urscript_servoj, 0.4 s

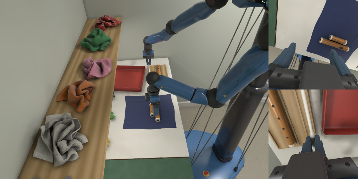R joints 58 43 17 0 -59 -140, 357 -664 834, 0 0 -100, 99 -15 0, 12. L joints -32 15 90 0 -105 32, 461 -18 976, 0 0 -100, 0 -100 0, 94. Torso joints 830. Base. Camera 630 750 1855, -6 -73 -68, -98 16 -8
servoj([1.0162, 0.7429, 0.2912, -0.0014, -1.0334, -2.4385]) # right
rq_move(221) # right
servoj([-0.5505, 0.2633, 1.5662, -0.0001, -1.8299, 0.5505]) # left
rq_move(0) # left
set_torso([0.830])
set_base([0.000, 0.000, 0.0000])

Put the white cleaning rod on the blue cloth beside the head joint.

servoj([0.9865, 0.5942, 0.5974, -0.0005, -1.1909, -2.4095]) # right
rq_move(231) # right
servoj([-0.5503, 0.2629, 1.5674, 0.0000, -1.8303, 0.5503]) # left
